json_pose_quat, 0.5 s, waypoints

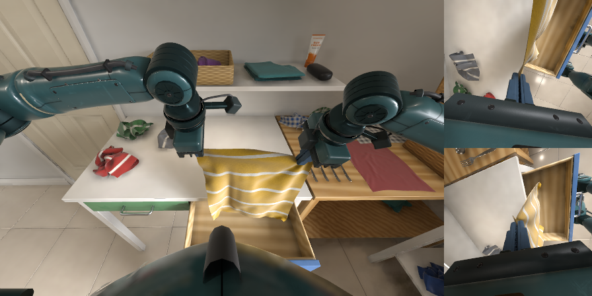R 396 -211 1098, 30 4 -95, -95 3 -30, 2. L 395 57 1131, 30 -4 -95, -95 -3 -30, 2. Base. Head 0 43. Camera 112 0 1404, 73 0 -68, 0 -100 0
{"right": {"position": [0.396, -0.211, 1.098], "rotation": [0.124, -0.690, 0.707, -0.090], "gripper": 0.002}, "left": {"position": [0.395, 0.057, 1.131], "rotation": [0.092, -0.706, 0.692, -0.122], "gripper": 0.002}, "base": [0.000, 0.000, 0.000], "head": [0.000, 0.750]}

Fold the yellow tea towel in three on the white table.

{"right": {"position": [0.438, -0.211, 1.065], "rotation": [0.121, -0.692, 0.705, -0.094], "gripper": 0.004}, "left": {"position": [0.441, 0.057, 1.098], "rotation": [0.096, -0.705, 0.692, -0.121], "gripper": 0.000}, "head": [0.002, 0.748]}
